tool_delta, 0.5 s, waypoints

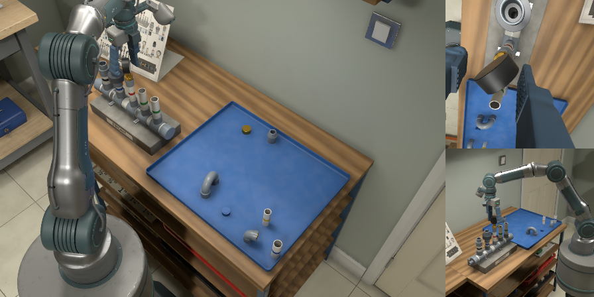R -283 935 1118, 0 100 0, 68 0 73, 65. Base. Camera 1209, 1 78 63, 100 -1 0

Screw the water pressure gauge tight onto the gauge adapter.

R526485500500500377500 B500500500
